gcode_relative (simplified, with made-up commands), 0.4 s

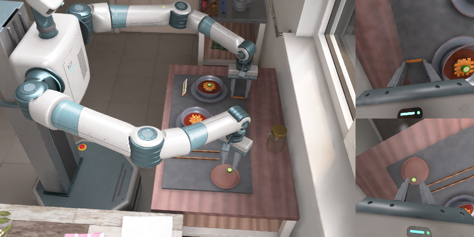R 746 -177 73, -1 1 -100, -88 48 1, 35. L 774 265 23, 0 0 -100, -100 -4 0, 54. Base. Camera 677 -1031 1255, -10 66 -74, 99 14 -1

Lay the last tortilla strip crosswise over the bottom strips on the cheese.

T1 G91 G1 X0.5 Y-0.2 Z-2.4 A0.0 B0.0 C0.0 S35.2
T2 G91 G1 X0.3 Y-0.1 Z3.1 A0.0 B0.0 C0.0 S52.5
